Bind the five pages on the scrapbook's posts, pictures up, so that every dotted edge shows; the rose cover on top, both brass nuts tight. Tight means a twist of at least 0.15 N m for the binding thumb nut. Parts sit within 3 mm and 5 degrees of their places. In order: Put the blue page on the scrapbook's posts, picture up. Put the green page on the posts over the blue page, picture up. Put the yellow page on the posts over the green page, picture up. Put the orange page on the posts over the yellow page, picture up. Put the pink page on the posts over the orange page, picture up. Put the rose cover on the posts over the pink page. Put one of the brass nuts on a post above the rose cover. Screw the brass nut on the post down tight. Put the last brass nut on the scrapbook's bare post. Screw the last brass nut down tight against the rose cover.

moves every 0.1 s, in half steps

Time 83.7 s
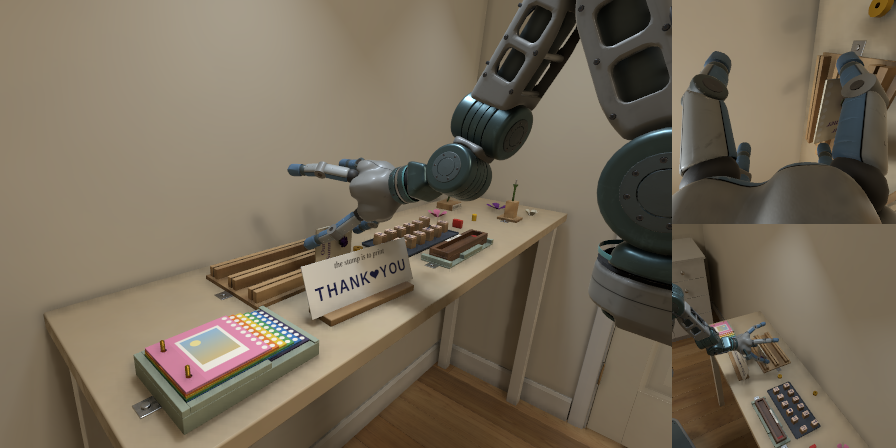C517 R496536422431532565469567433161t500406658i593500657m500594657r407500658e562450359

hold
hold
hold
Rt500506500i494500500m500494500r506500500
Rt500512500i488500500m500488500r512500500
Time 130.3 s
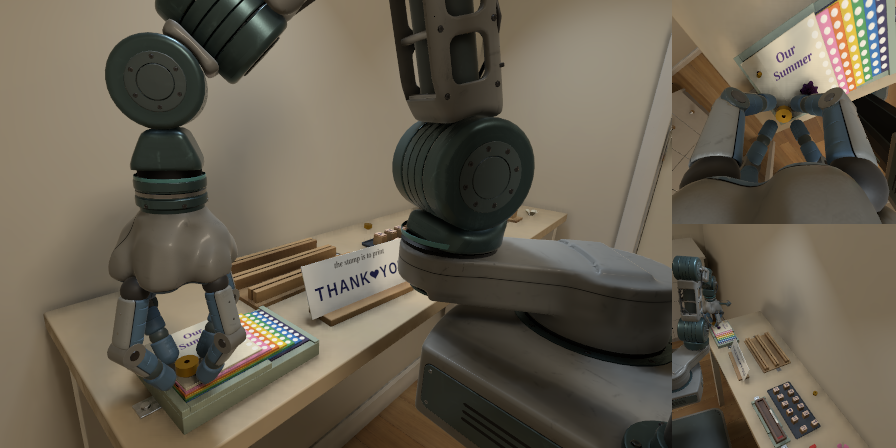C517 R461557330500600500589500454035t500473658i525500657m500526658r473500657e514445346

R499502502500396500500t500506500i497500501m500495500
R501500502500436500500t500506499i496500500m500495500r505500500
Rt500506500i495500500m500495500r505500500
R499500498499500502500t500506500i495500500m500495500r505500500
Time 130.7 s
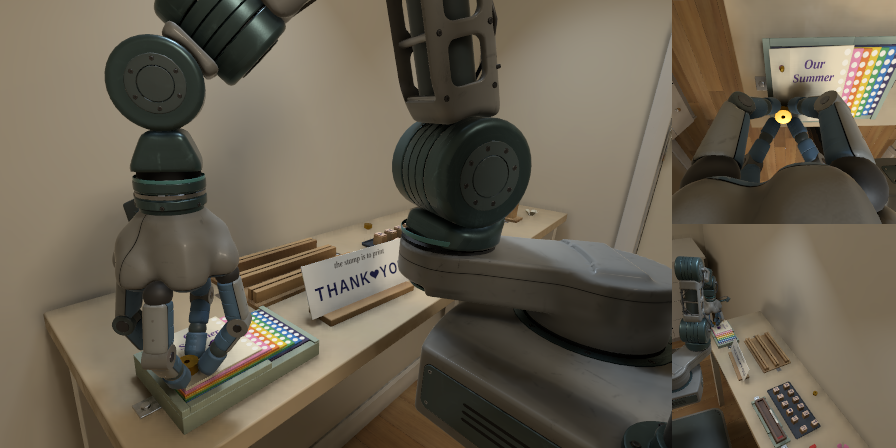C517 R461557331501600500600499501020t500481658i520500657m500520658r480500658e513446347

R500500500499512502500t500500499i495500500m500495500r500500499
R502500501500550500500t500499499i495500500m500499499r499500499
R500502500501588498500t500505498i497500499m500495498r505500498
R500500500500606500500t500511496i491500495m500489494r513500495
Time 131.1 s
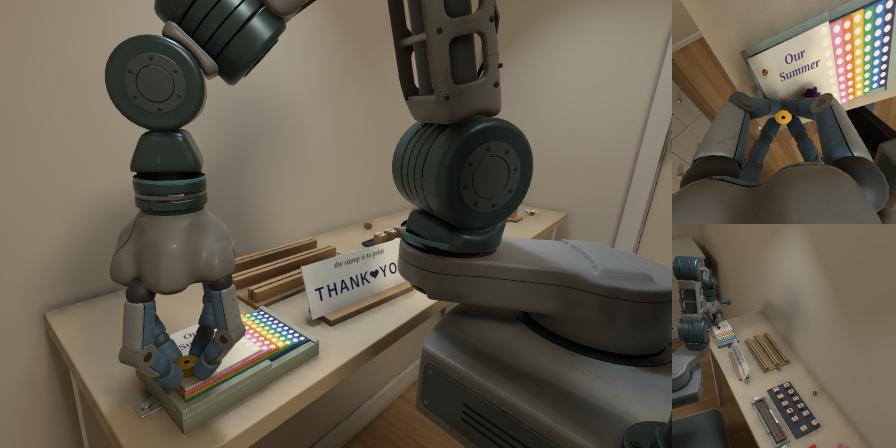C517 R461557331501600500591500458018t500482658i517500658m500519658r480500657e513446346

R500500500500610500500t500515494i485500491m500482491r520500491
R500500500500612500500t500514493i483500490m500480489r520500490
R500500500500614500500e504496478
R500500500500612500500t500513494
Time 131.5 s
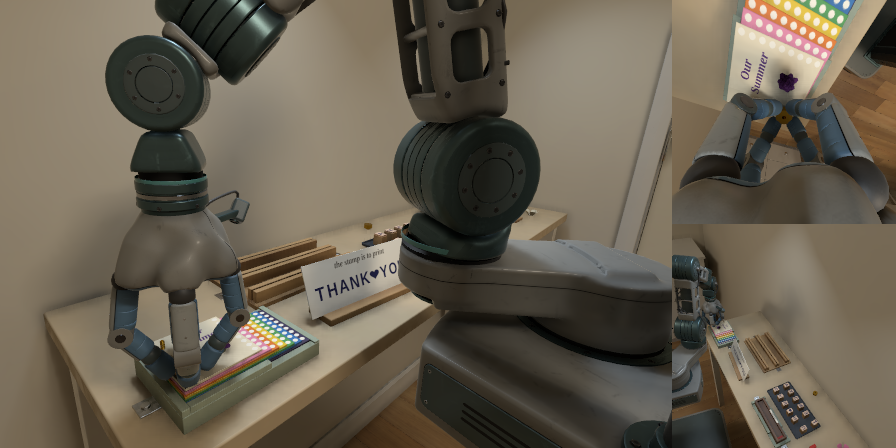C517 R461557331500600500530500405016t500483657i516500657m500518658r481500657e514445343

R500500500500612500500
R498500499500612500500
R498500499500612500500
R498500501500612500500
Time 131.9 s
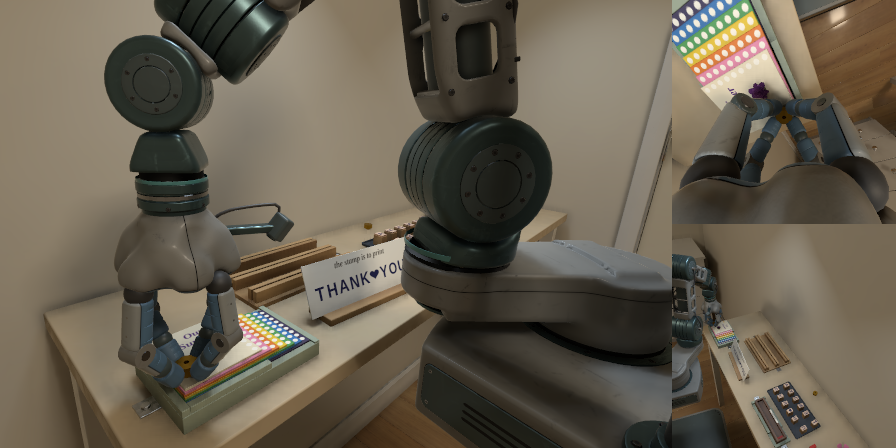C517 R461557330500600500450500413016t500483658i517500657m500518657r482500657e515445339

R498500501500612500500
R498500501500612500500
R498500501500612500500
R499500504500612500500e503502474
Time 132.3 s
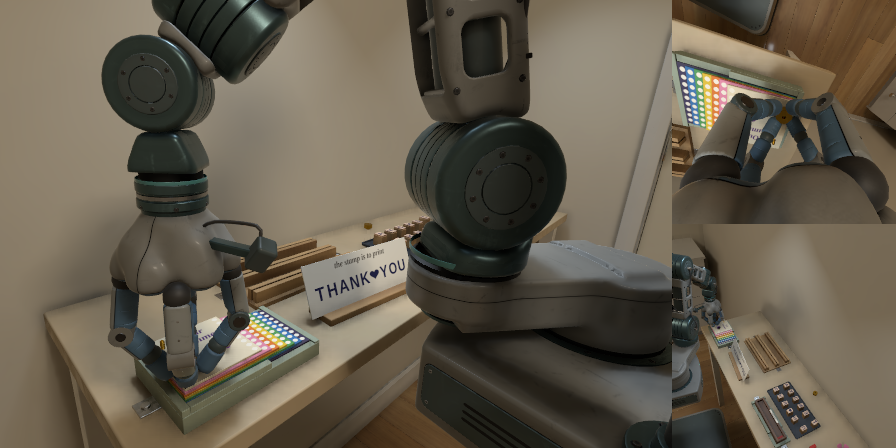C517 R461557330500600500402500478016t500483658i517500657m500518657r482500657e515445335

R499500504500612500500
R497500503502614501500
R499500504500614500500
R499500504500612500500
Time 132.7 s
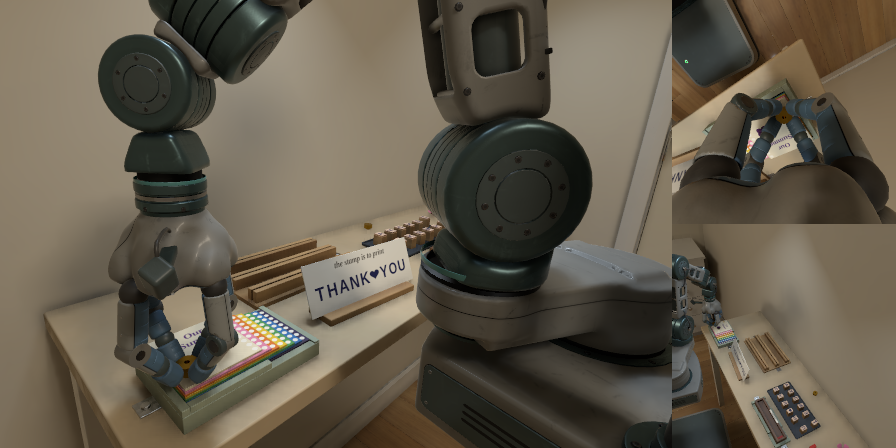C517 R461557330500600500418500558016t500483658i517500657m500518657r482500657e516445330

R499500504500612500500
R499500504502612501500
R499500504502612501500
R501500504500612500500
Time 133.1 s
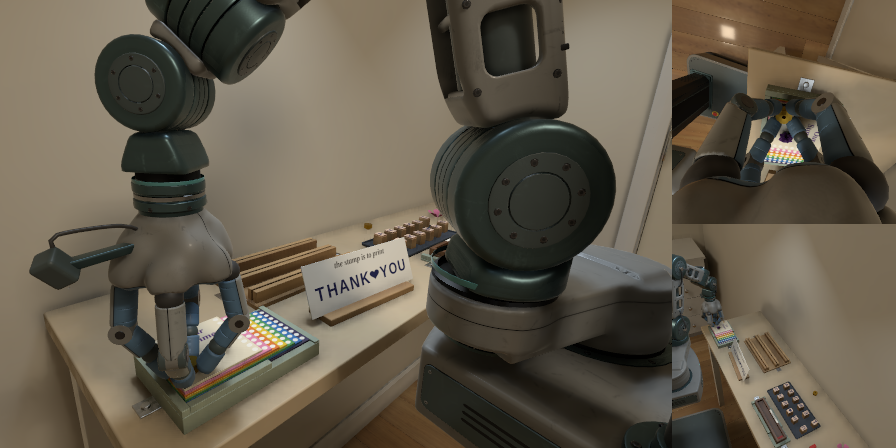C517 R461558330500600500487500599016t500483658i517500657m500518657r482500657e515445327

R501500504500614500500
R501500502502614501500
R501500502502612501500
R501500502500612500500
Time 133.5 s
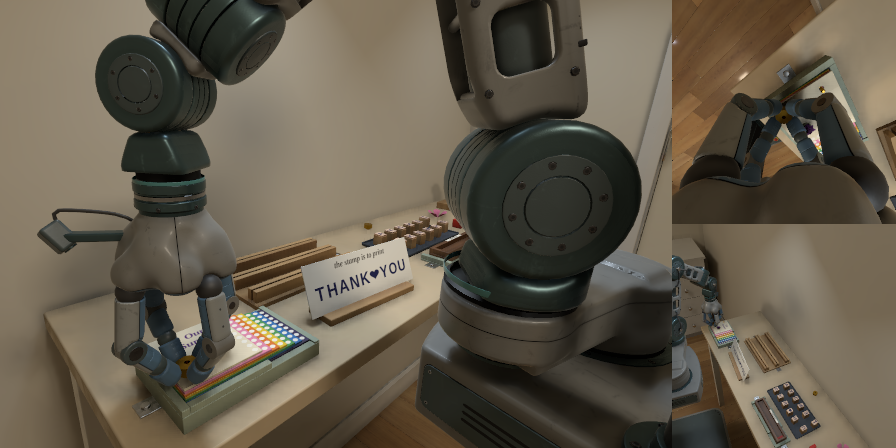C517 R461558330500600500565500576016t500483658i517500657m500518657r482500657e516446324

R501500502500612500500
R501500502500612500500
R502500501500604500500
R502500501501566498500
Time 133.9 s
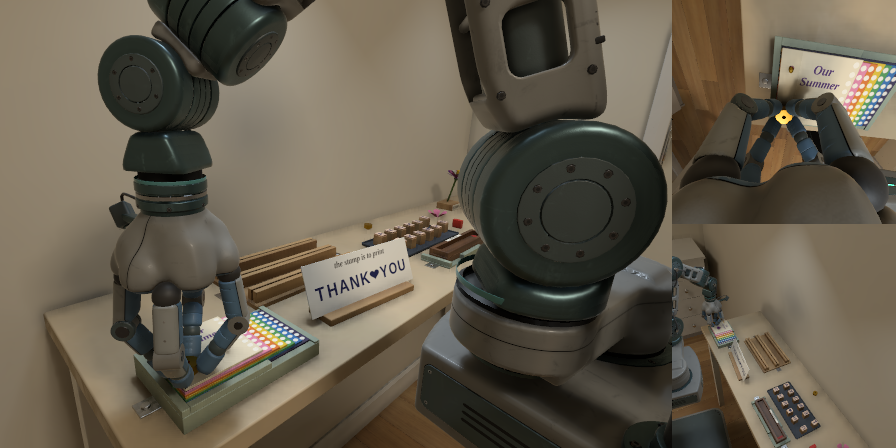C517 R461558331500600500600500510016t500483658i517500657m500518657r482500657e516447322

R501500502501526498500
hold
hold
R500500500500496500500t500510495i487500493m499485493r514500493
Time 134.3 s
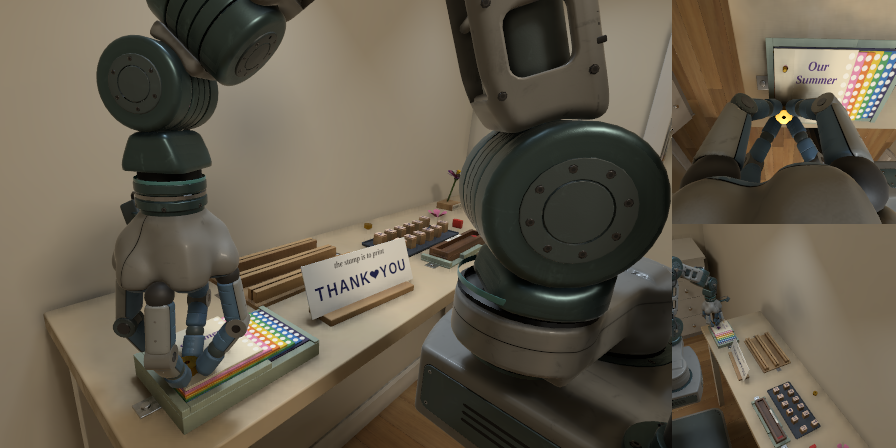C517 R461558331500600500600500504016t500483658i517500657m500518657r482500657e516447322

R500500500500494500500t500503499i495500498m500495498r505500498
R502500501500494500500t500499500i501500500m500501500r499500500
R502500501500488500500t500497500i503500500m500503500r497500500
R500500500500456500500t500495500i505500500m500505500r495500500
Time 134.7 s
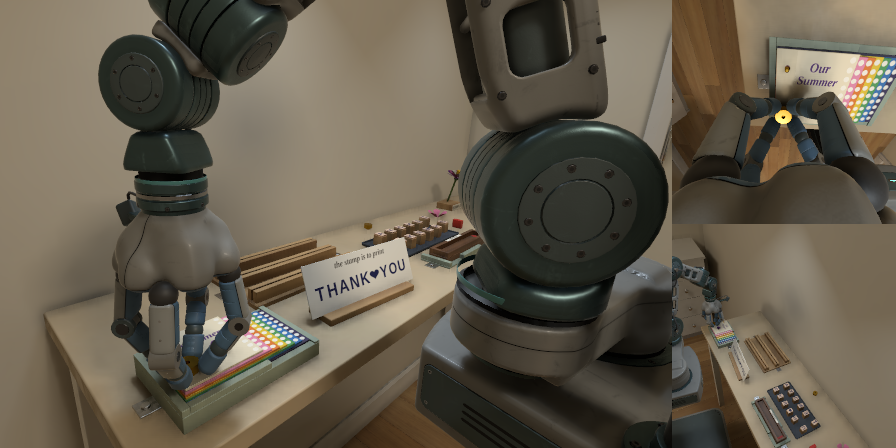C517 R461557331500600500599500514021t500481658i519500657m500520658r479500658e516447322

R500498500500420500500t500489499i510500499m500510499r490500499
R500498500500400500500i508500501m500507500r493500500
R500498500500396500500t500495500i505500500m500504500r497500500
R500498500500396500500e499498504
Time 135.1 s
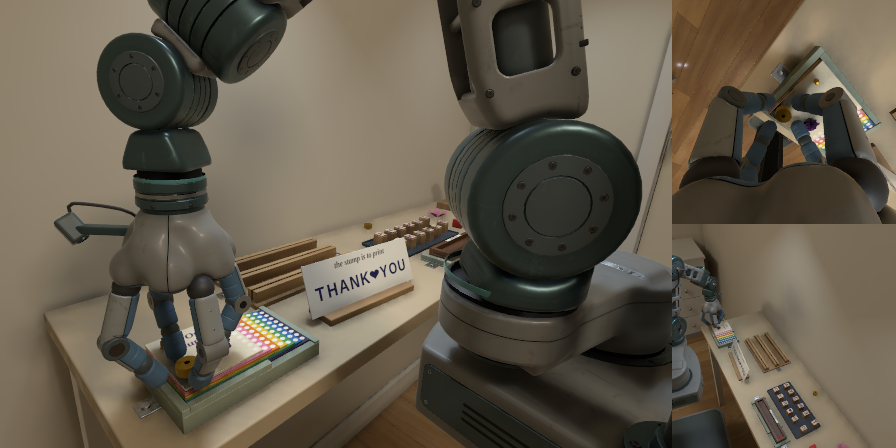C517 R461557330500600500565500576036t500472657i527500657m500526657r472500657e516446324

R500496500500396500500i501500500
R499498502500396500500
R499500502500396500500
R499500502500396500500
